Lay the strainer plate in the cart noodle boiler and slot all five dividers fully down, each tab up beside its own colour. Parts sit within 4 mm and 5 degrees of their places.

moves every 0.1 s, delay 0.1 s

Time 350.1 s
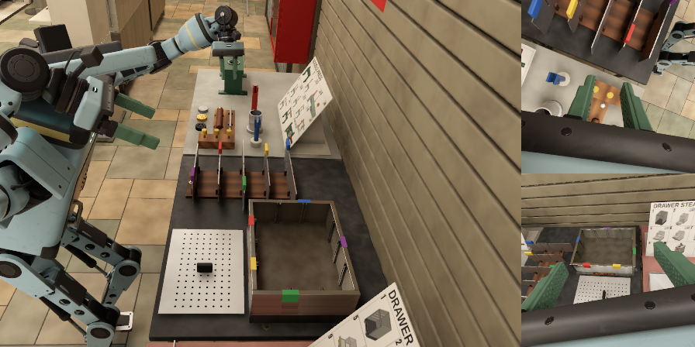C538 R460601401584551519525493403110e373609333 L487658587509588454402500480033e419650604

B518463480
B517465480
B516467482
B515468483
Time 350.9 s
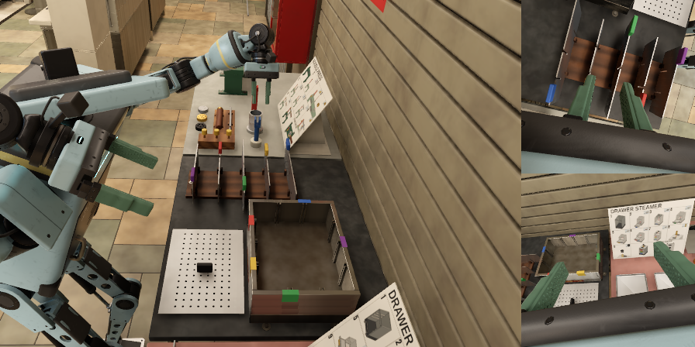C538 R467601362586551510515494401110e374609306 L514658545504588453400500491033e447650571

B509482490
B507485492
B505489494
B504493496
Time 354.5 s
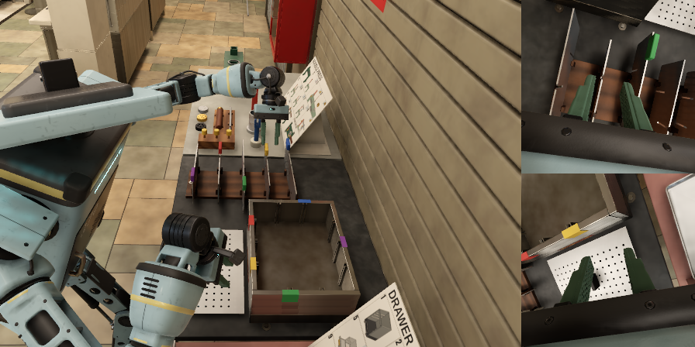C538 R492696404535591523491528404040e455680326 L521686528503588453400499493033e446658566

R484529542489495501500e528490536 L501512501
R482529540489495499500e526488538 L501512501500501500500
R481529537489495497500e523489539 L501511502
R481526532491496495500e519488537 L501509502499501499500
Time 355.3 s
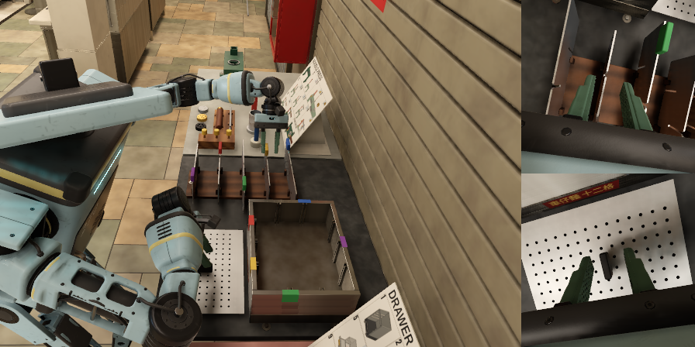C538 R478718432543590503504501400040e471671355 L522695529503588452400500495033e445660566

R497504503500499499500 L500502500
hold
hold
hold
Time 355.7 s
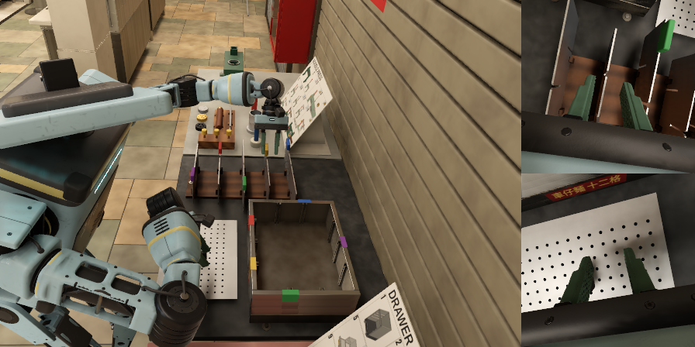C538 R476719433545589503505501400040e472670356 L522695529502588452400500496033e445660566

hold
R496500510
R491502521e506495525
R486507530499500501500e507492536
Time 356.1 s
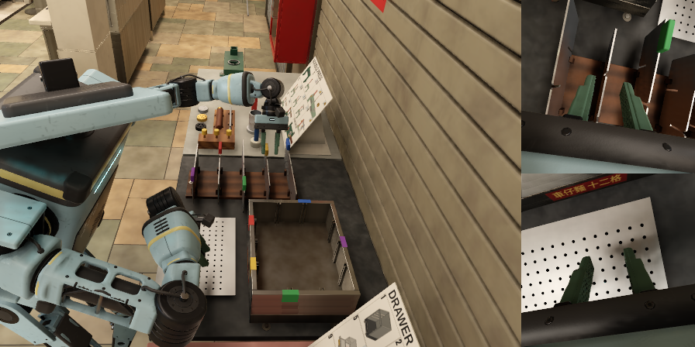C538 R475719436544590503505501400040e473669362 L522695529502588452400500495033e445660566

R485513533e502501538
R490521522e497511525
R495526508e496514508
R499522501
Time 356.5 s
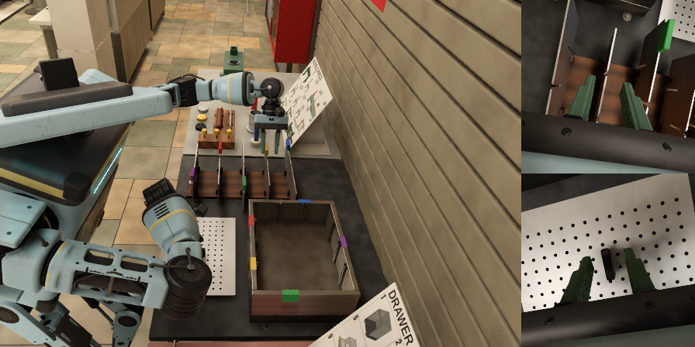C538 R470727447544590502505499400040e472672373 L522695529502588452400500495033e445660566

R500514500
R500507500
hold
R500500500
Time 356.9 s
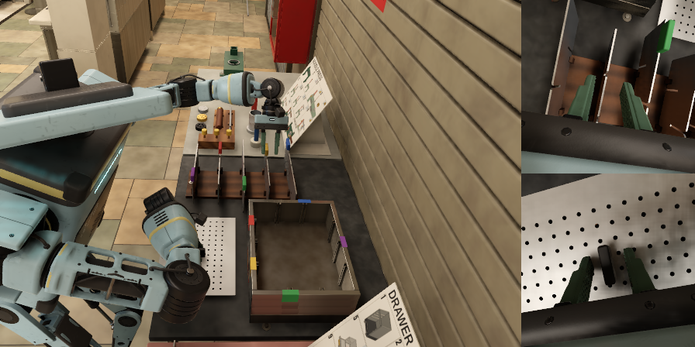C538 R470732447544590502505500400040e472674373 L522695529502588452400500495033e445660566

R500500500500499500460
hold
hold
hold
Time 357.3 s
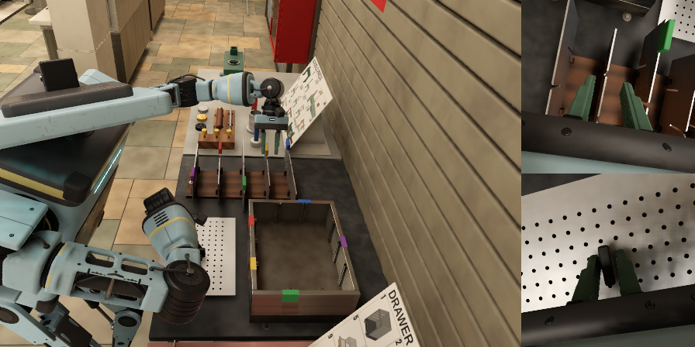C538 R470732447544590502506500400012e472674373 L522695529502588452400500495033e445660566

hold
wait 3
R500489500
R500478500
R500464501501500500500e506480501
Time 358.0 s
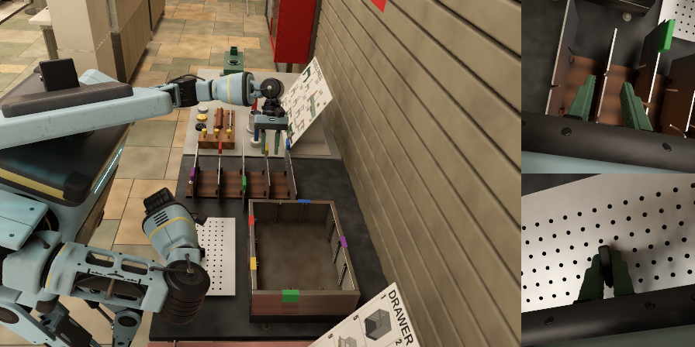C538 R470729447543590502506499400012e472672373 L522695529502588452400500495033e445660566

R499453501e510463503
R499446501e510456504
R500446501e508451503
R508450499e505453498
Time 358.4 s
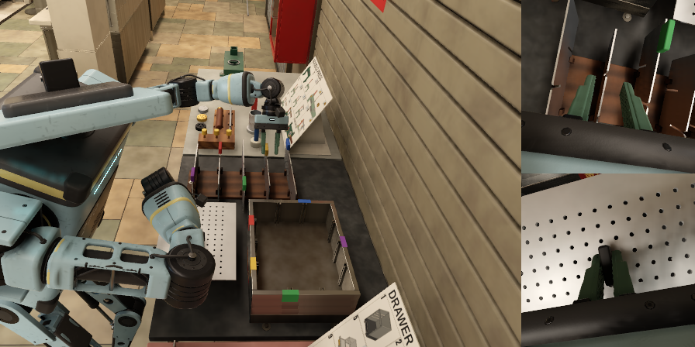C538 R470710447543590502506500400012e476655374 L522695529502588452400500495033e445660566

R518457497e502454491
R533475494e500469484
R546491492e499488481
R552500491e499499481
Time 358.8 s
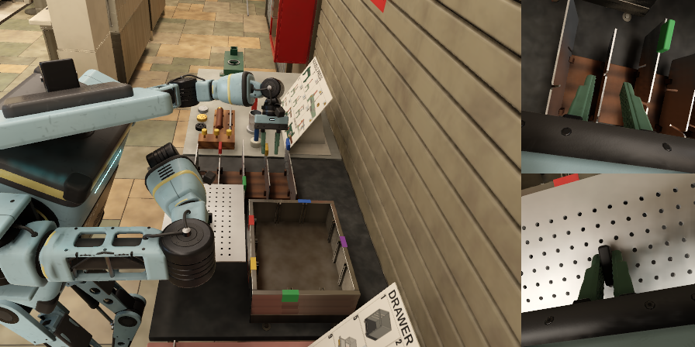C538 R480696445543590502506499400012e477642368 L522695529502588452400500495033e445660566

R553500491501501499500e499500485
R552501491e499501489
R551501491e499502493
R551500491e499502497
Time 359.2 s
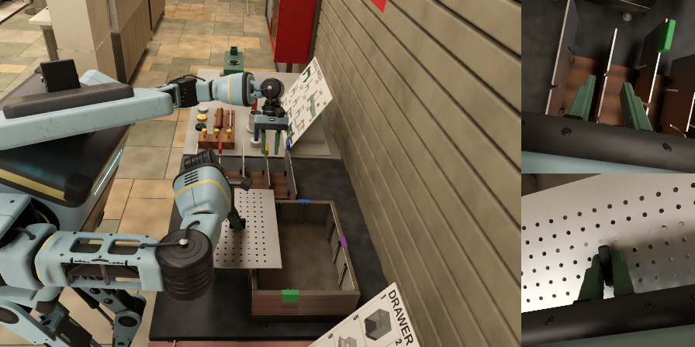C538 R504697442543590502506500400012e476643363 L522695529502588452400500495033e445660566

R551500491e500503501
R551500491e501503504
R547501492e501504508
R541500493e501503510
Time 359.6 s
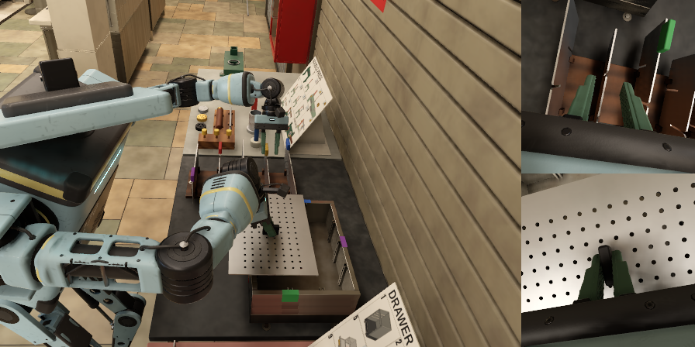C538 R526698438543590502505500400012e477644365 L522696529502588452400500496033e445660566

R533499495e501502510
R524500496e501502509
R517499498
R508498500
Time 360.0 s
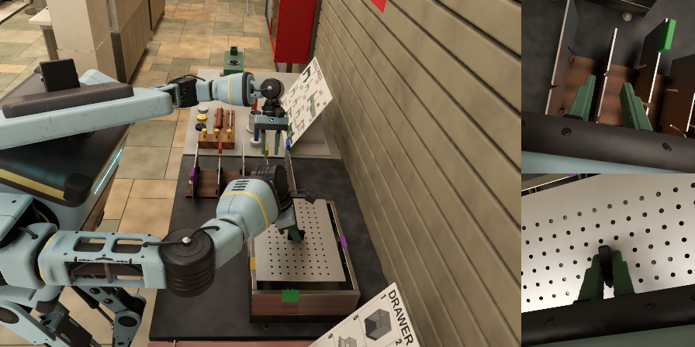C538 R540698436543590502505500400012e477645369 L522695529502588452400500495033e445660566

R502499500
hold
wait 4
R499499501
hold
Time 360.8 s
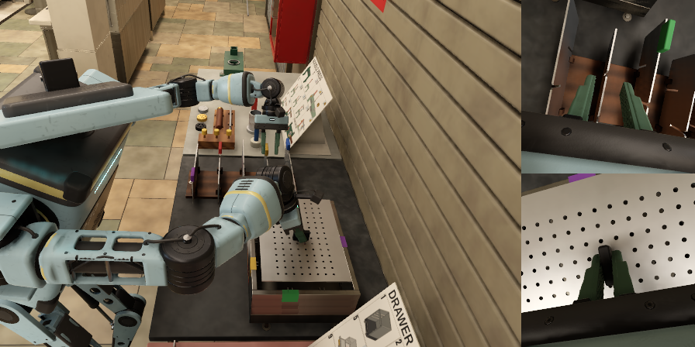C538 R541698436543590502505500400012e477645369 L522695529502588452400500495033e445660566

hold
R499498500
hold
R499500500
R500504500500500499500
R500508500
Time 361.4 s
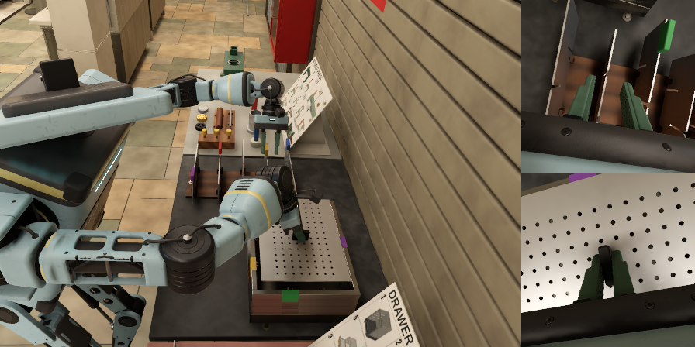C538 R541699437544590502505500400012e477646369 L522695529502588452400500495033e445660566

R500509500
R499511500
R499514500
R500517500
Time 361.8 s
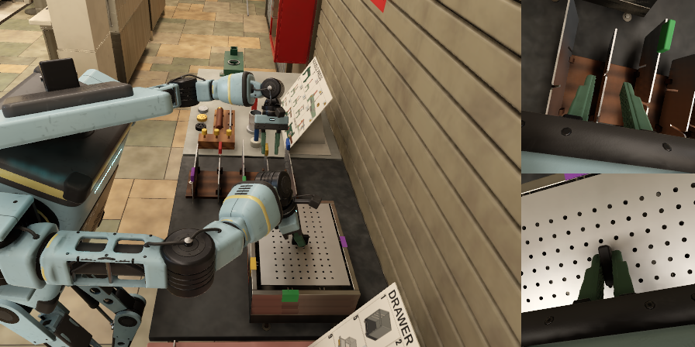C538 R541704437544590502505500400012e477649369 L522695529502588452400500495033e445660566

R500519500
R499520500
R499519500
R500518500
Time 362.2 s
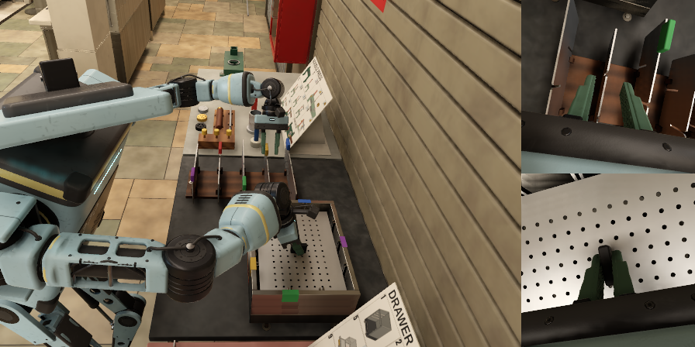C538 R541713436544590502505500400012e476654370 L522695529502588452400500495033e445660566

R500516500
R499513500
R499510500
R499507500
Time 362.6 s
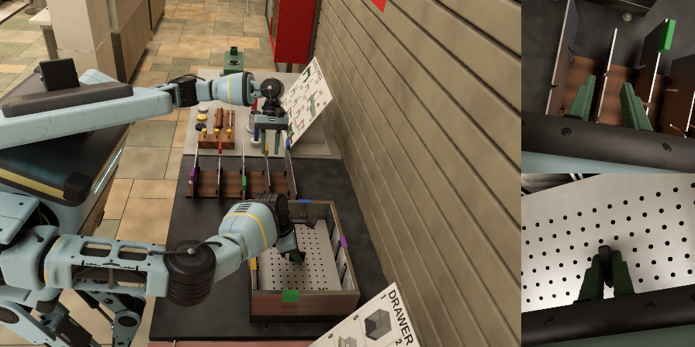C538 R541720437544590502506500400012e476658371 L522695529502588452400500495033e445660566

R500505500
R500502500
hold
hold
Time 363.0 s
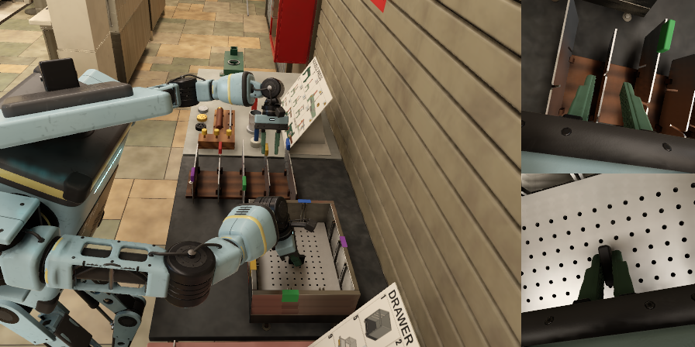C538 R541723437544590502505500400012e476658371 L522695529502588452400500495033e445660566

R500499500
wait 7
R500498500500500500521
R500500500
hold
hold
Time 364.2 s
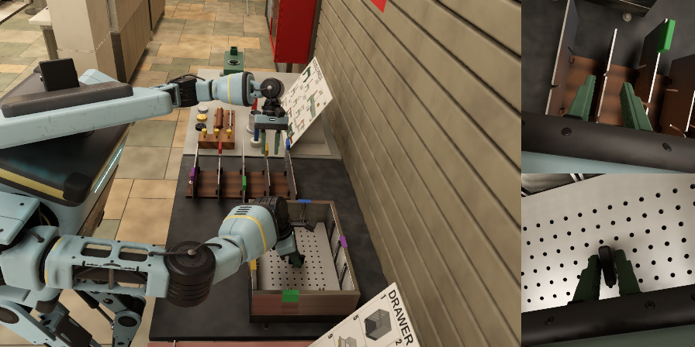C538 R541722437544590502505500400033e476658371 L522695529502588452400500495033e445660566

L500500500500500500497
R499495500 L500505502
R498486500 L500513505
R497473499 L499524507
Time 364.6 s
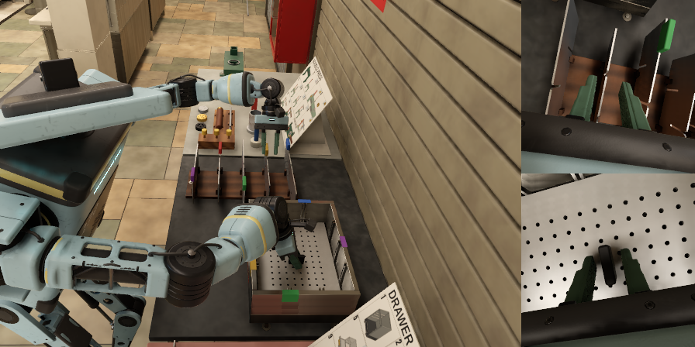C538 R541721437544590502506500400033e476657371 L522697530502588452400500495030e445661566

R496462499 L499533507
R494456498500501500500 L499534505
R491453495501502500500 L500530503
R485457488502504499500 L500521502
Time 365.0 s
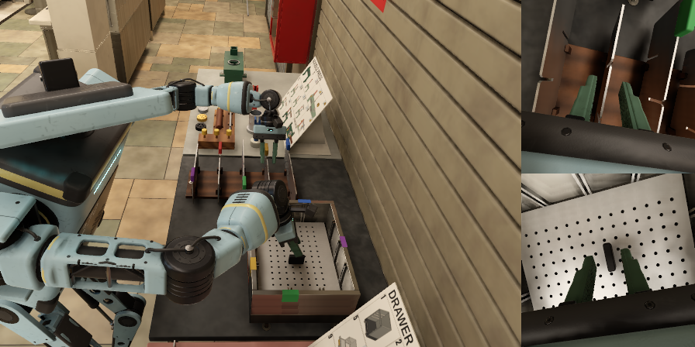C538 R539704436544590502504500400033e477647366 L522710532502588452400500495030e443665566

R477463481504508499500 L500514500500500499470
R472470474506511499500 L500508500
R469477470507512499500 L500503500
R467482468508513499500
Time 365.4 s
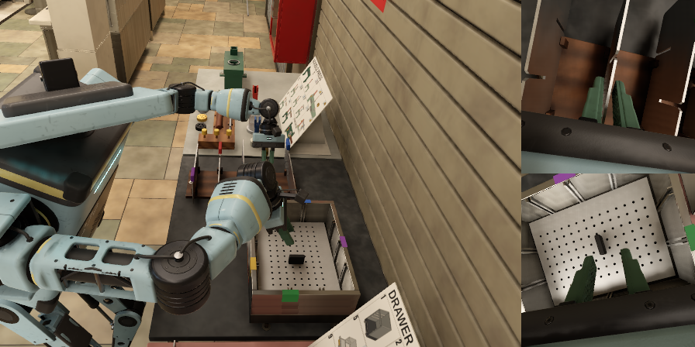C538 R528689426546589502492507401033e474641350 L522716533503588452400501495003e443666565

R467482468508514499500e486492460
R467482468507514499500e484491462
R466483468507513499500
R466483468507514499500
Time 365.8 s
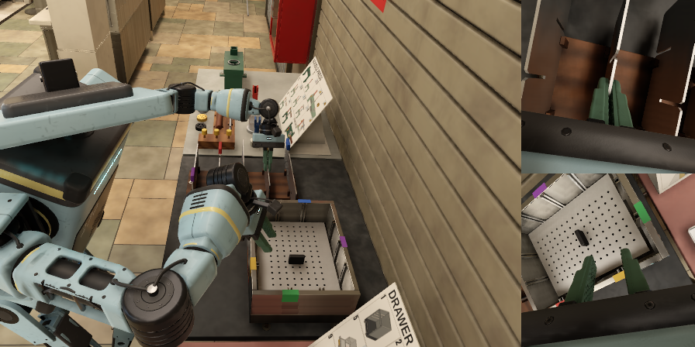C538 R514680412549587503473519406033e467638333 L522716533503588452400501495003e443666565

R467483467507514499500
R468483468507513499500
R468483469507513499500
R472485473507512499500
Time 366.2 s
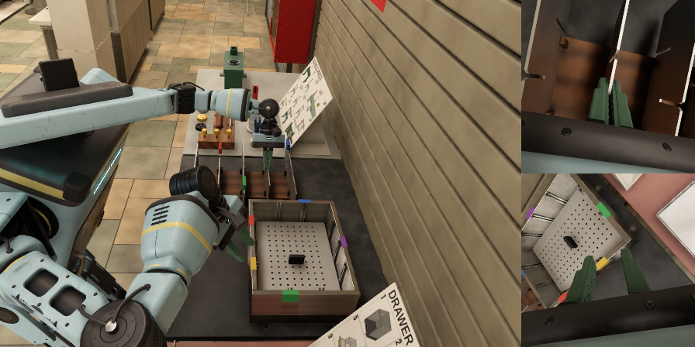C538 R500672397552586503455530416033e458637318 L522716533503588452400501495003e443666565

R476488477506510499500e478494477
R482491482504508500500
R487493487503506500500
R493496493
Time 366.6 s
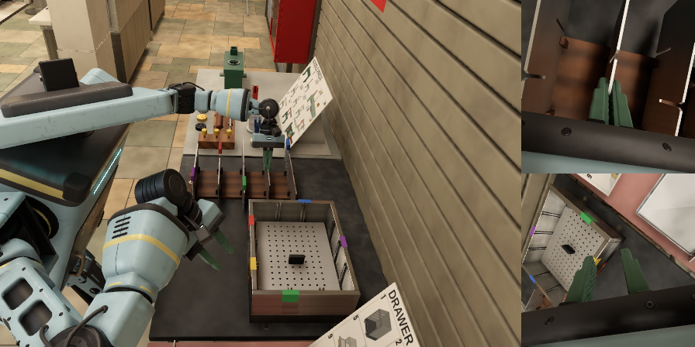C538 R491667387553585502444537426033e450635310 L522716533503588452400501495003e443666565

R497499497
hold
hold
hold
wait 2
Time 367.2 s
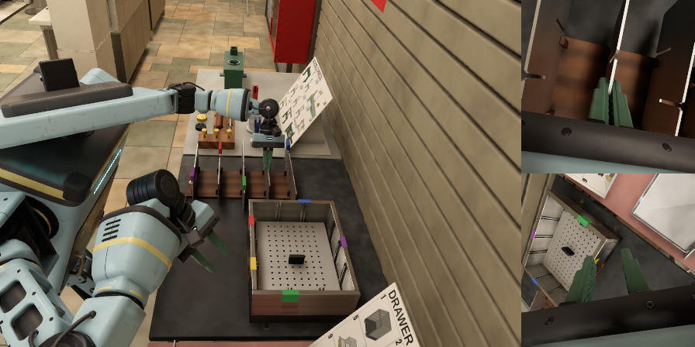C538 R489666386553585502443537426033e449635310 L522716533503588452400501495003e443666565

R501500500
hold
R501500500
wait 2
L500490500
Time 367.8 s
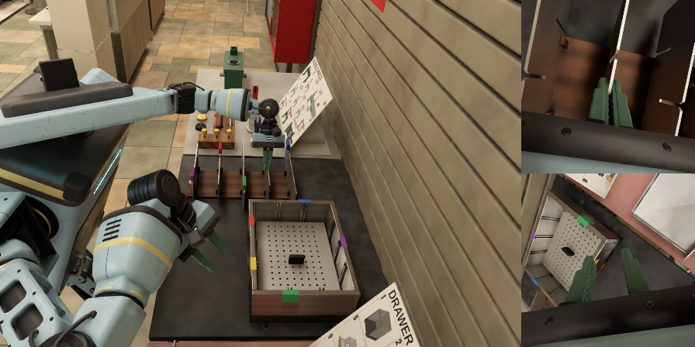C538 R490666386553585502443537426033e450635310 L522716533503588452400501495003e443666565

L500479500
L501464500
L500455500
L500449500
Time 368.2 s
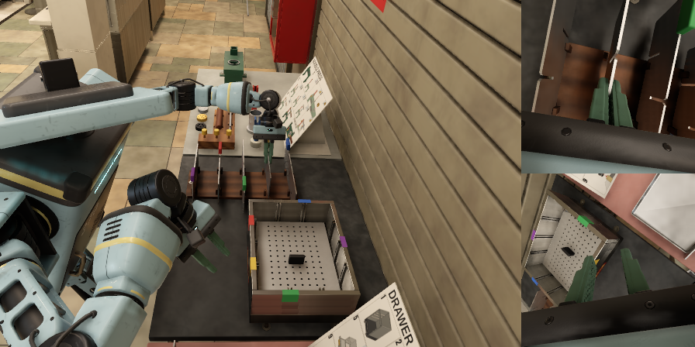C538 R490666386553585502443537426033e450635310 L522702533503588452400501495003e443662566

L500449497
L503454486500496500500
L505463474500490500500
L506478464500486500500
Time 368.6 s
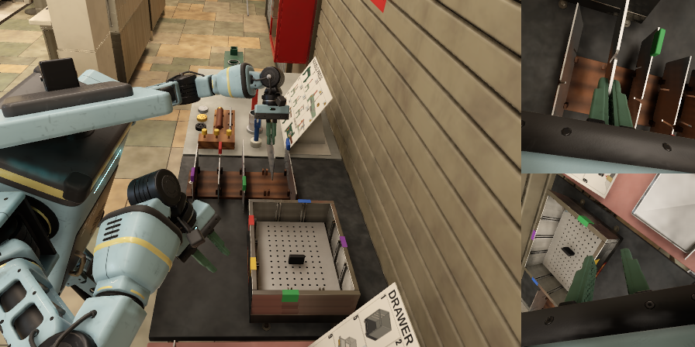C538 R490666386553585502443537426033e450635310 L523682527506588453401501488003e446657565

L508492457500484500500
L508500454500482500500
L508501454499482500500e510501492
L508500454499482500500
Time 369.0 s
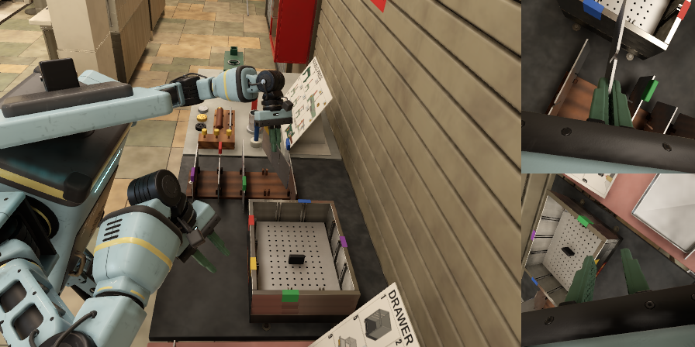C538 R490666386553585502443537426033e450635310 L527681507518588456407500463003e450658563

L508499453500482500500
L508500453500482500500
L508500454500482500500
L508500454499481500500
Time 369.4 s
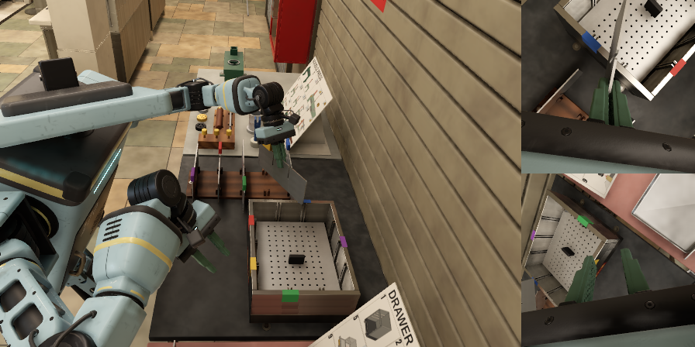C538 R490666386553585502443537426033e449635310 L531681487529588462421500439003e459659555

L508500454499481500500
L508500455500482500500
L507500455500482500500
L507499455500482500500
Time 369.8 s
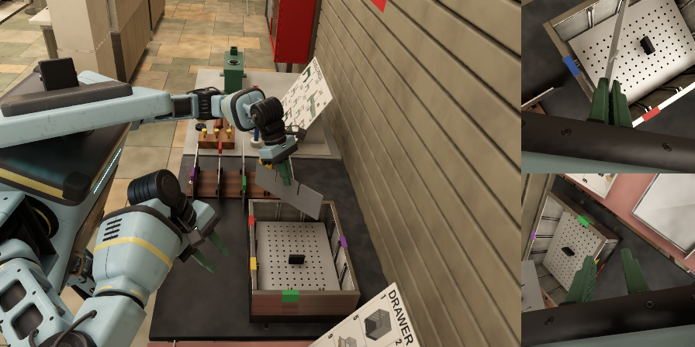C538 R490666386553585502443537426033e449635310 L534681467538588472441500420003e470660541

L507500455500482500500
L507500455500482500500
L506500455500482500500
L506499455499482500500
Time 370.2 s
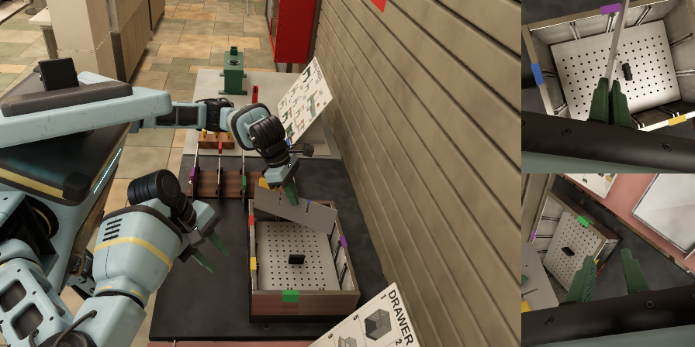C538 R490666386553585502443537426033e449635310 L538681447544588483465500406003e480659521

L506500455499482500500
L506500457500483500500
L506500458500484500500
L505501464500486500500
